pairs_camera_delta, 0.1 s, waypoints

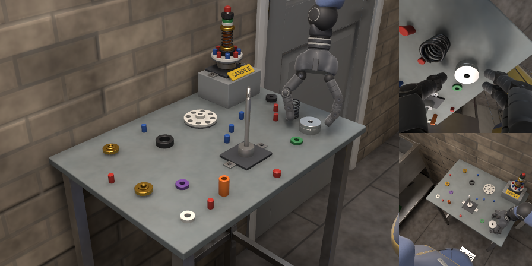R 298 -47 1369, -9 98 15, 96 13 -25, 80, tips 0 -52 177, 15 50 178, -15 50 178. Camera 686, -1 -87 -50

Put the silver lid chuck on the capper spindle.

position x=+0 y=+2 z=+0 rotation rx=+0.3 ry=+0.1 rz=+0.0 grip=+1 thumb thumb_x=+0 thumb_y=+0 thumb_z=+0 index index_x=+0 index_y=+0 index_z=+0 middle middle_x=+0 middle_y=+0 middle_z=+0
